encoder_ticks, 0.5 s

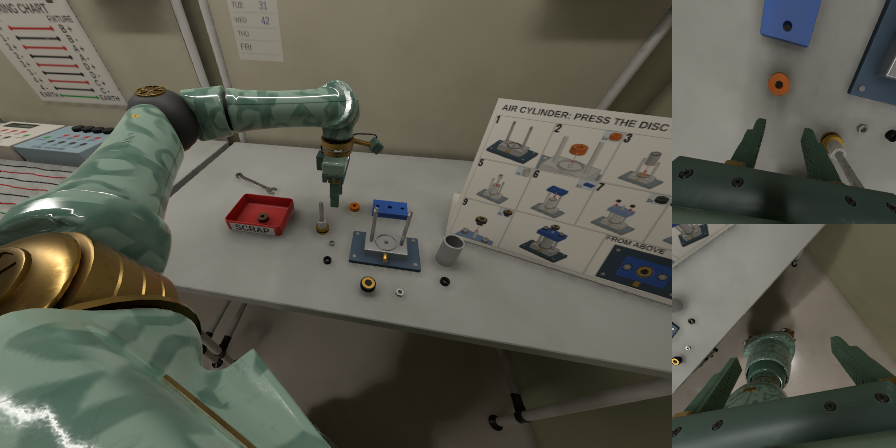R joints 146 45 -102 100 -104 129 -171, 464 -227 263, 0 0 -100, 0 -100 0, 110. L joints 116 61 -103 97 130 -107 11, 528 362 51, -1 1 -100, -85 -53 0, 44. Torso joints 219. Base. Head 42 44. Camera 181 55 396, 54 48 -69, 67 -75 0
3706,2560,888,3187,863,3519,105,110,3369,2745,882,3151,3526,826,2175,44,219,0,0,2048,2523,2546

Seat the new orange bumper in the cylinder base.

3706,2560,888,3187,864,3519,105,110,3342,2646,895,3052,3517,849,2163,44,219,0,0,2048,2523,2546
